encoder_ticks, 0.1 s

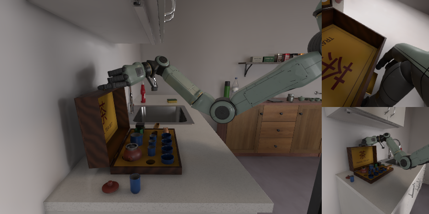R joints 21 47 83 61 -76 -124, 865 -86 284, 96 3 -26, -3 100 0, 59, tips 19 3 149, 19 109 150, 8 52 89, -13 49 79. Torso joints 620. Base. Camera 628 582 354, 3 -97 -23, -100 -3 0
2282,2582,2988,2741,1183,636,59,19,3,149,19,109,150,8,52,89,-13,49,79,620,0,0,2048

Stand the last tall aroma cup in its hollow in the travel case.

2284,2577,3005,2740,1177,645,64,19,-2,149,19,115,150,8,52,89,-13,49,79,620,0,0,2048
